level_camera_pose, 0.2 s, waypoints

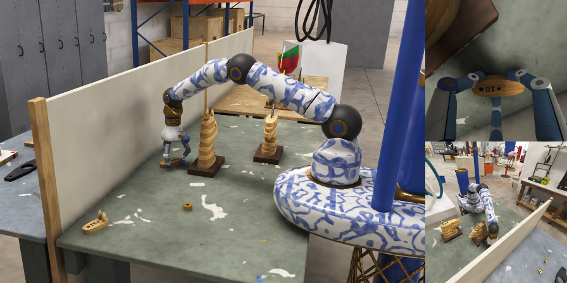R -137 609 1414, -1 100 0, -99 -1 -15, 49, tips 0 -32 146, 28 14 147, -29 17 148. Base. Camera 627, 1 35 94, 100 -3 0
R466652604499600500401499485049t500500500i500500500m500500500 B500500500

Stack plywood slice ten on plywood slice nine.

R465649604499600500401499485034t500507498i492502497m514490495 B501500500
